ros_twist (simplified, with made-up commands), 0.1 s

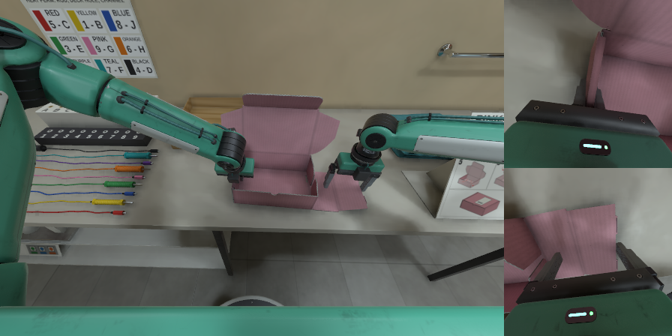R 497 -301 34, 0 2 -100, -10 -99 -2, 107. L 544 44 20, 37 -4 -93, -10 -99 0, 9. Base. Head 0 47. Camera 132 -3 510, 68 0 -73, 0 -100 0

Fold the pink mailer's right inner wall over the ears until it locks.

right_twist: {linear: {x: 0.011, y: 0.024, z: 0.060}, angular: {x: 0.00, y: 0.00, z: 0.00}}
right_gripper: {position: 0.105}
left_twist: {linear: {x: 0.000, y: 0.000, z: 0.000}, angular: {x: 0.00, y: 0.00, z: 0.00}}
left_gripper: {position: 0.005}
cmd_vel: {linear: {x: 0.000, y: 0.000}, angular: {z: 0.00}}
head: {pan: 0.00, tilt: 0.00}
